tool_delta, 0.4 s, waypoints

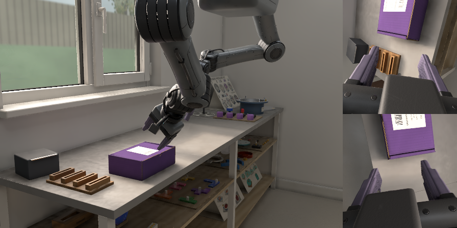R 30 230 1345, -42 88 -25, -84 -26 48, 70. L -53 252 1052, -41 67 62, 61 71 -35, 70. Base. Camera 430, 0 17 99, 100 0 0

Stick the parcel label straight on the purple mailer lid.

done
